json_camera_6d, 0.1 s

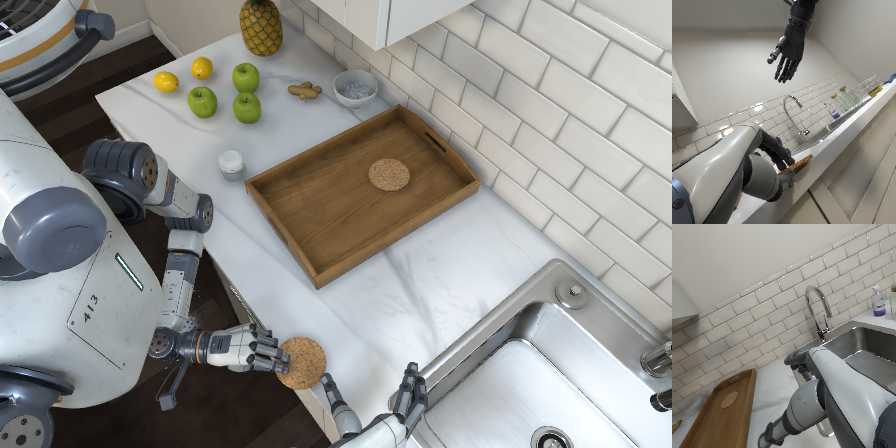R 46 207 650, -1 -53 85, 99 -11 -5, 96, tips 15 -12 123, 21 106 124, 4 106 125, -13 107 122, -28 104 102. L -103 267 906, 83 36 43, -56 41 72, 4, tips 15 -34 123, 23 -53 125, 6 -54 124, -10 -40 64, -21 -39 57. Camera 1837, 0 -54 -84
{"right": {"position": [0.046, 0.207, 0.650], "rotation": [-0.116, -0.840, -0.530, 0.993, -0.106, -0.049], "gripper": 0.096, "thumb": [0.015, -0.012, 0.123], "index": [0.021, 0.106, 0.124], "middle": [0.004, 0.106, 0.125], "ring": [-0.013, 0.107, 0.122], "little": [-0.028, 0.104, 0.102]}, "left": {"position": [-0.103, 0.267, 0.906], "rotation": [-0.085, 0.835, -0.543, -0.556, 0.413, 0.722], "gripper": 0.004, "thumb": [0.015, -0.034, 0.123], "index": [0.023, -0.053, 0.125], "middle": [0.006, -0.054, 0.124], "ring": [-0.010, -0.040, 0.064], "little": [-0.021, -0.039, 0.057]}}

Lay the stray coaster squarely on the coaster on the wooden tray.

{"right": {"position": [0.046, 0.207, 0.650], "rotation": [-0.116, -0.840, -0.530, 0.993, -0.106, -0.049], "gripper": 0.096, "thumb": [0.015, -0.012, 0.123], "index": [0.021, 0.106, 0.124], "middle": [0.004, 0.106, 0.125], "ring": [-0.013, 0.107, 0.122], "little": [-0.028, 0.104, 0.102]}, "left": {"position": [-0.088, 0.242, 0.874], "rotation": [-0.085, 0.834, -0.545, -0.489, 0.441, 0.753], "gripper": 0.000, "thumb": [0.016, -0.045, 0.120], "index": [0.022, -0.047, 0.122], "middle": [0.006, -0.049, 0.122], "ring": [-0.010, -0.040, 0.061], "little": [-0.020, -0.040, 0.055]}}
